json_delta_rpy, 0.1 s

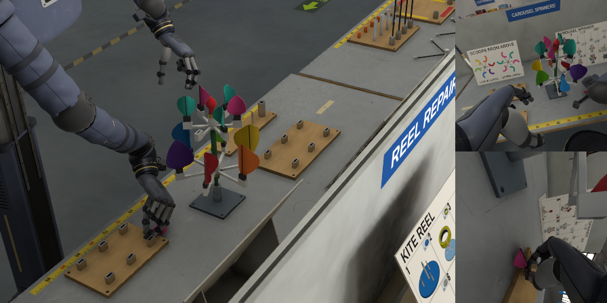R 329 -90 25, -15 -68 -72, 97 -23 0, 1, tips 15 36 123, 16 60 125, 6 44 66, -10 41 58, -21 40 53. L 263 288 239, -4 -42 -91, -100 9 0, 70, tips 15 -4 125, 23 -89 125, 6 -89 125, -10 -41 66, -22 -39 60. Base. Camera 983 -1290 1139, -29 78 -55, 95 31 -5

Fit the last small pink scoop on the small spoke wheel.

{"right": {"position": {"x": -0.1, "y": 0.8, "z": 5.1}, "grip": 0.00, "middle": {"middle_x": 0.1, "middle_y": 0.1, "middle_z": -2.4}, "ring": {"ring_x": -0.9, "ring_y": 0.7, "ring_z": -1.4}, "little": {"little_x": -0.3, "little_y": 0.9, "little_z": -1.7}}}
